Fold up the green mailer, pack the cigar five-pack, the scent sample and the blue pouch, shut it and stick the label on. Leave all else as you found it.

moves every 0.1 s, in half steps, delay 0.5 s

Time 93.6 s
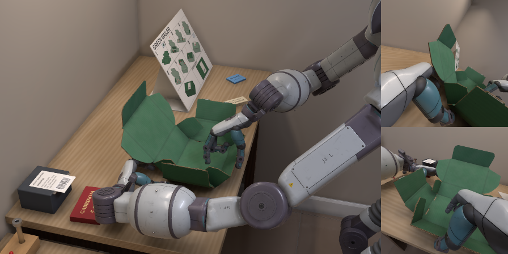C533 R526744581498594465404508528054t521507653i521608654m509554593e626720681 L477749567577542547546514412080t521492653i530391655m506392654e547708486

R501520503t500503500 L510498498495490502500i500502500
R504520500501500498500 L504500500497494501500t501500500
Rt500504501
Rt499504501i499503501 L497502501i500503500
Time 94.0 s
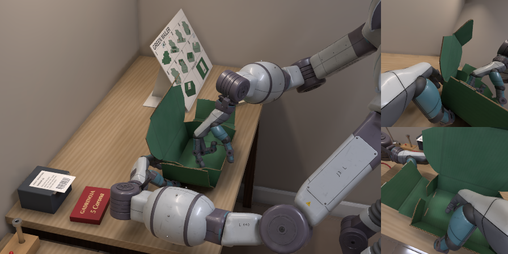C533 R520745583528585456413542525055t521506653i521608654m509554593e612715677 L485747566569552551550517415080t521492653i530391654m506392654e558714472

Rt499505501i499504501
L499500502499498497500t501500500
Rt499506500i499505500 L508496502492482485500i501503501
Rt499503500i499503499 L515492501485464472500
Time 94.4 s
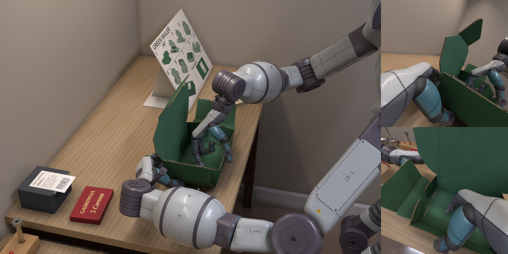C533 R519746583529585456413543525054t522506653i522606654m509554593e611715677 L487747566564555553555515418081t521492653i530391654m506392654e563715465

Rt500505500i500499499m500500499 L519488503482460464500
Rt500507501i500495500m500499496 L515482505483464458500
Rt500505500i500497500 L505476507484472452500e497472461
Rt500503500i500500501m500500496 L498470508484476450500i500502500
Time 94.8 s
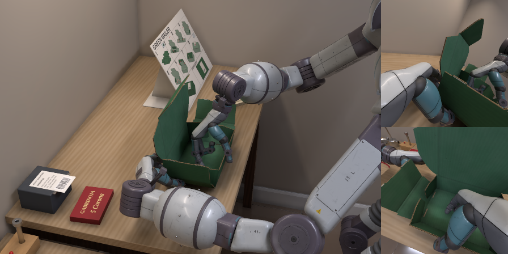C533 R519746583528585456413542525054t522506653i522606655m509554593e611715677 L487747566564554554557513419080t521493653i530392654m506392654e564716465

Ri499503500m500500496 L497468510490470457500
Rt499502500i499504500m500501497 L504472511497462470500
Ri499505500m500501500 L515490510503456488500t502499500
Rt499502500i499506500m500500502 L520504510508454502500i500500499
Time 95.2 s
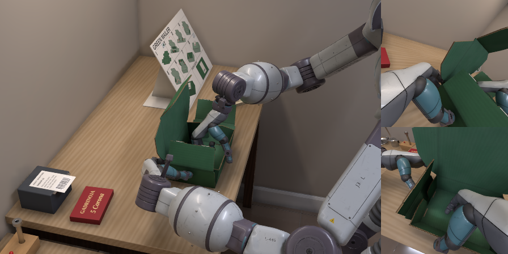C533 R520746583529585456413543525052t522506653i522602655m509554590e611716677 L490743567562544565577484438080t521493653i530392655m506392654e570715454

Rm500500503 L520514510511466510500t502498501i500499500
Rt500501500 L516522508509482513500t500497501i499498500m500503500
R502516501m500500502 L511528505505492512500m500504500
Rm500500502 L507528504503496508500t496498500m500501500
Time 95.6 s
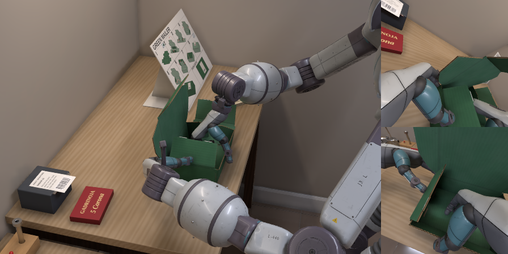C533 R520746583529585456413543525052t522505653i522601655m509554586e611716676 L490737570555531577581459459081t521493653i530393655m506390654e570710447

L505522503t495495500i500503500m500502500
Ri499506500 Lt494491500i500506500m500503500
Rm500500501 Lt493489500i500508500m500504500
Lt493490500i500506500
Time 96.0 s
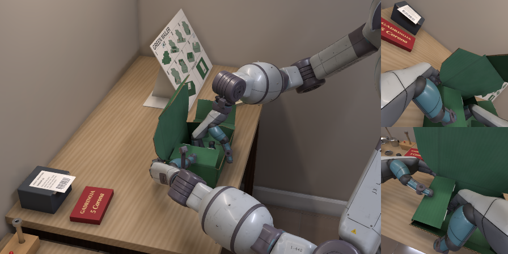C533 R520746583529585456413543525052t522505653i522602655m509554589e611716676 L492738571536529589591467474082t526493654i530392655m506389654e582713440

Rt499501501 Lt493491500
Lt493493500i500503500m499503500
R500512500 Lt493496500i500501500m499502500
R491500505 Lt493497500
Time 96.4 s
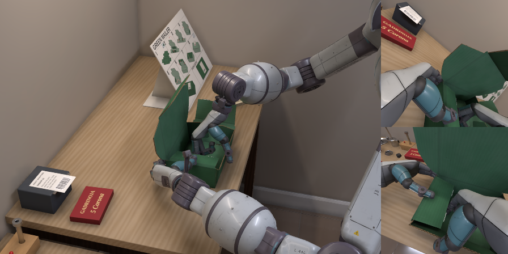C533 R520746583529585456413543525053t522505653i522601655m509554591e611716677 L493740571534528590592469475080t529492654i529393655m507389654e584715441

R484486510504502500500 Lt493498500i501500500m499501500
R485476513515508514500
R493474510526516528500t500505500i500502500m500500502 Lm500501500
R501476507532520538500t501506500 Li499500500
R503476504534520544500t501506500 L503510499500500504500t493496500i499501500
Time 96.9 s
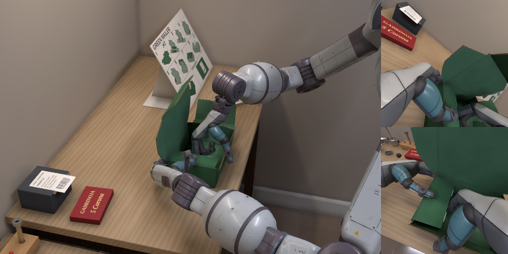C533 R520746583529585456413543525054t522503653i522601655m509554591e611716676 L493740571535528590591469475078t529491654i530395655m506390654e584715440

R504476500535514546500t502506500e498502495 Lm500502500
R507476495536508549500e496498498 Lt493495500i500502500
R509476491536500549500e498498499
R509478487532490545500t503505500e504496506
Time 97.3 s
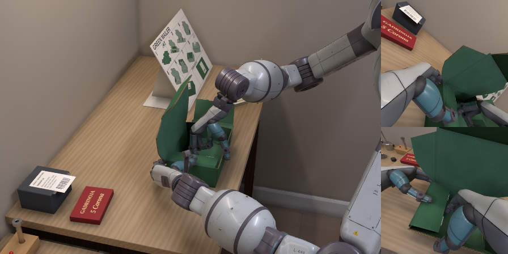C533 R517742585518591463411531534057t520504653i521607655m509554592e609714677 L493740571535528590591468475080t529492654i530395655m506390654e584714440

R504484482522470533500e510480534
R496492480512454517500t503506500e512460557
R490504484502450496500e502448559
R486510487491456478500e491444551 Lt493497499i500501500
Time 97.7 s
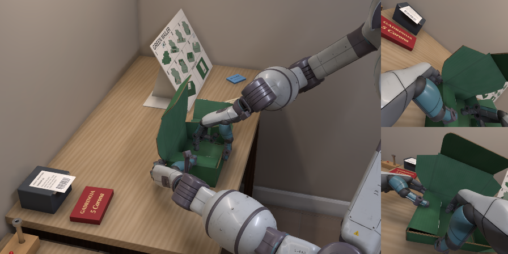C533 R517737587482598488412490546054t520507653i521608655m509554593e610715676 L493740571534528590592469475079t529492654i530394655m506390654e584715440

R483516489479470465500e486452538
R483520494468484457500e489462526 L502510501
R486522497459492457500t502504501 Lt493498500m500501500
R490520497453498459500 Lt493499500i500499500
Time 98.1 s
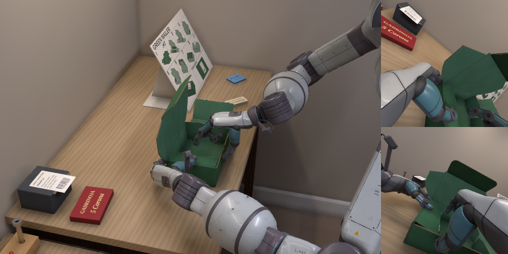C533 R517734583460592499411462524053t521507653i521608655m509554593e611711682 L493740571534528590592469475079t529491654i530394655m506390654e585715440

R494524495447500463500t501503501
R495522493451500469500 Lt494500500
R497512496469500482500t500501500
R499504497t499501500
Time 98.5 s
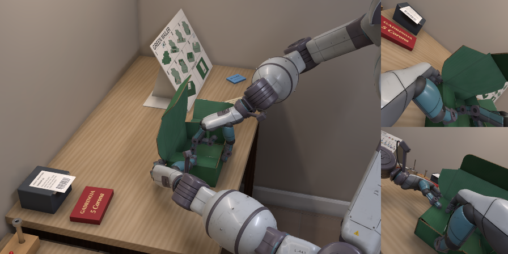C533 R515737580484597479401485506052t522509653i521608655m509554593e608701690 L493740571534528590592469475079t529491653i530394655m506390654e585715440

Ri501499500 Lt495500500
hold
R502504496497500496500t499500499 L503508499
R510510494481506489500 L504514500499496502500
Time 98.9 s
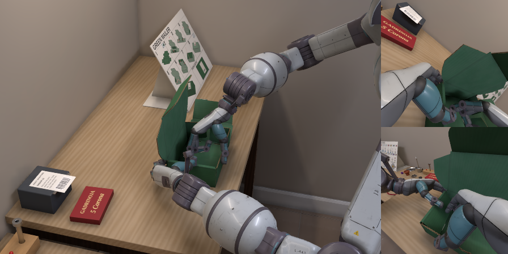C533 R514741578509584447401514505051t523510654i521609654m509554593e612700693 L493741572534529590592469475079t526491653i530394655m506390654e585715440

R516516490467508481500i500498500e529512505 L509520500499494502500
R514516489470498483500 L511518501501494503500t495499500
R508510488481486489500t500499500 L508516502501494503500t493498500
R506508487487480491500i501499501 L505516503t493497500i500501500
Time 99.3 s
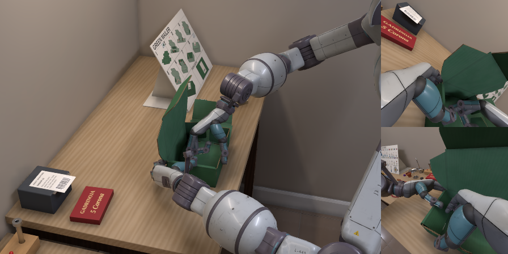C533 R514741578511581442401516505051t522509654i521609654m509554593e613700694 L493741571534529590592469475080t526492654i530394655m506390654e585715440

R507508486487478491500 L505516503501496503500
R511510478487478491500 L507516504501494503500t493495500m500502500
R513512473487476489500i503499501 L506516505500494504500e509506495
R510510476487474489500 L505516504500494504500t491497500i500498500
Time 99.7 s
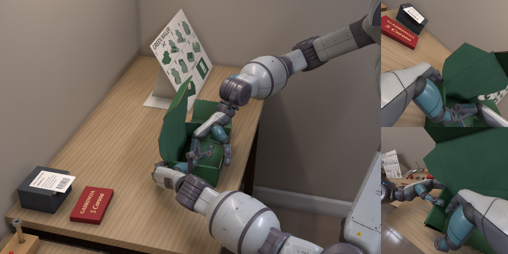C533 R517743575517568429404527503051t521509653i521608654m509554593e616702694 L494742572531529591593469478080t528493654i530394655m506390654e586715440

R507508481488478492500t499499500 L501516503500494504500t490497500
R504506487494486495500i503501500 L501514503502496505500t490497500i500498500
Rt498500501 Lt490495500
Rt497501501i504502500 Lt490493500
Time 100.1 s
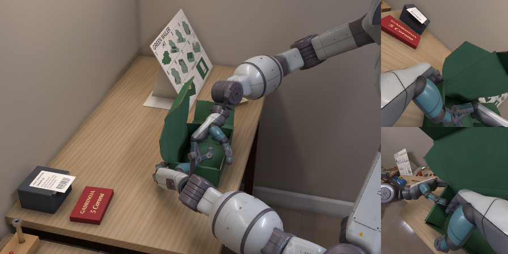C533 R519743574529561426406531488052t522509653i520608655m509554593e614700694 L495743572528528592593468481082t529495653i530394655m506391654e587715439

R498502499500500500500 L498502499500500500500t490493500
Rt497502500i504502500 Lt490492500
Ri503503500
Rt497502499i501502500 Lt494494499
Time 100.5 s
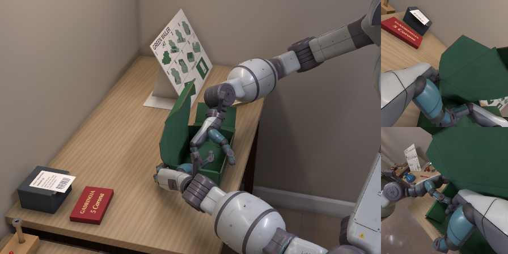C533 R521744572540554426409534476053t523507653i520606655m509554593e611702692 L495743572525529592594469484083t525496653i530393655m506392654e588715438

hold
Rt497502500
R501502494497494501500i500502501 L504520502503500508500t495495500
R502504487496488503500t498502500 L509532504505498516500t496495500
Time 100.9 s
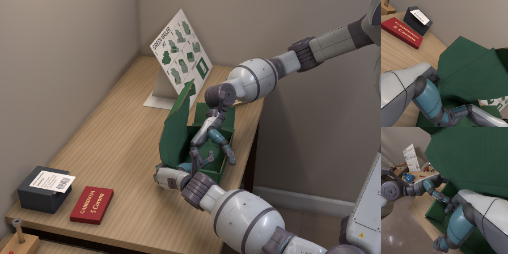C533 R521744572540554426409535477054t522506654i523607655m509554593e612702692 L494742571526530592593467485081t520493653i530392655m506392654e587714437

R503506486496488503500 L511538505505498518500
Ri501502500 L511542505504498515500
L510544507505498516500t487492500
R502506487 L511548510507496517500t486491500
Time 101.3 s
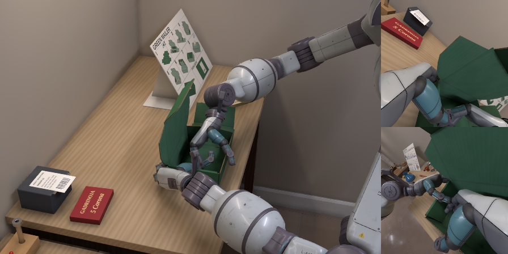C533 R521744572541554426410535476053t521508653i523608654m509554593e611702692 L494742571525529592593468485080t519492653i530392655m506392654e587714437

Ri502503500 L513548511507496517500t479489500
Lt474487500
Ri503503500 Lt470486499
Rt498501500 Lt466485499
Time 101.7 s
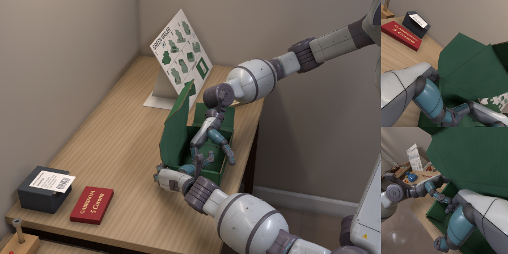C533 R521743572542553426410534473052t522508653i521607655m509554593e611702691 L495744571523530592595475484083t531495653i530392655m506392654e589715438

Lt465484499
Lt464484499
Ri503502500 L508536520521494494500t464484498
L506526521521494488500t464483498
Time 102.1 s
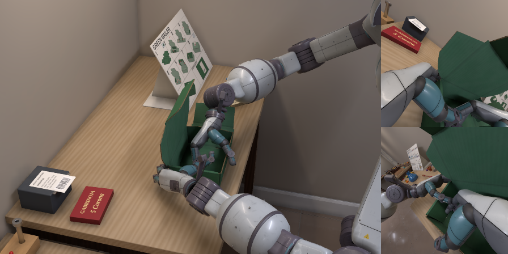C533 R521743572542553427410534473052t521508653i520608655m509554593e611702691 L495745570521535591597480485085t539497653i530392655m506392654e590715437

Rt497501500 L504516520520496486500t465483498
Rt497501500 L501508516516498490500t470483498
R496502489 L500512513513500502500
R497502487t496502500 L502522510510500512500t483484498
